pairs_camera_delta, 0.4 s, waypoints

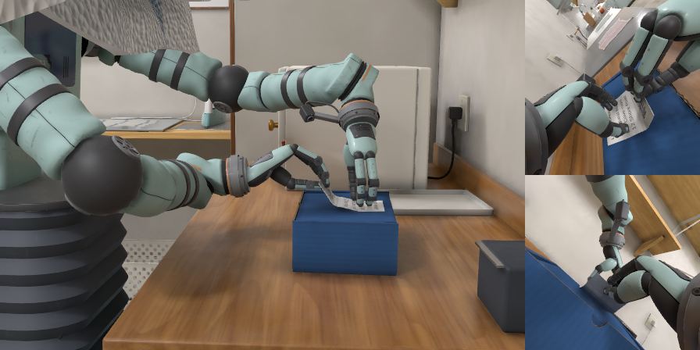R 92 13 1042, 87 50 3, 50 -85 -17, 0, tips 13 37 103, 17 43 105, 3 43 105. L 149 33 1034, 0 99 14, -14 -13 98, 36, tips 13 -15 105, 18 -64 105, 4 -64 105. Base. Camera 298, 0 -99 -17

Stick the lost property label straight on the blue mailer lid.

R: position x=-1 y=+7 z=+2 rotation rx=-0.1 ry=+0.0 rz=+0.1 thumb thumb_x=+2 thumb_y=+24 thumb_z=-13 index index_x=-2 index_y=-25 index_z=-17 middle middle_x=+1 middle_y=-14 middle_z=-9 | L: position x=+0 y=+7 z=+2 rotation rx=-0.1 ry=-0.1 rz=-0.1 grip=-1 thumb thumb_x=+0 thumb_y=+0 thumb_z=+0 index index_x=+0 index_y=+1 index_z=+0 middle middle_x=+0 middle_y=+0 middle_z=+0 | base forward=+0 left=+0 turn_left=+0.0
